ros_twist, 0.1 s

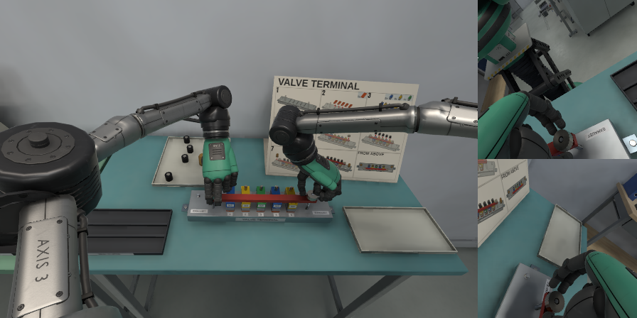R 479 -47 92, -1 1 -100, -17 -99 -1, 31, tips 14 24 124, 24 69 125, 6 70 125, -9 39 63, -21 39 57. L 476 201 91, -1 0 -100, 99 14 -1, 31, tips 15 -24 124, 23 -70 126, 6 -69 125, -10 -40 62, -22 -40 57. Base. Camera 121 160 535, 73 -3 -68, -1 -100 4

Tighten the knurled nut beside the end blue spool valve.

right_twist: {linear: {x: 0.004, y: 0.004, z: -0.008}, angular: {x: 0.03, y: 0.02, z: 1.93}}
right_gripper: {position: 0.022}
right_thumb: {thumb_x: 0.002, thumb_y: 0.011, thumb_z: 0.005}
right_index: {index_x: 0.000, index_y: 0.000, index_z: 0.000}
right_middle: {middle_x: 0.000, middle_y: 0.000, middle_z: 0.000}
right_ring: {ring_x: 0.000, ring_y: 0.000, ring_z: 0.000}
right_little: {little_x: 0.000, little_y: 0.000, little_z: 0.000}
left_twist: {linear: {x: 0.006, y: -0.002, z: 0.006}, angular: {x: 0.10, y: 0.02, z: 1.88}}
left_gripper: {position: 0.021}
left_thumb: {thumb_x: 0.000, thumb_y: 0.000, thumb_z: 0.000}
left_index: {index_x: 0.000, index_y: 0.000, index_z: 0.000}
left_middle: {middle_x: 0.000, middle_y: 0.000, middle_z: 0.000}
left_ring: {ring_x: 0.000, ring_y: 0.000, ring_z: 0.000}
left_little: {little_x: 0.000, little_y: 0.000, little_z: 0.000}
cmd_vel: {linear: {x: 0.000, y: 0.000}, angular: {z: 0.00}}
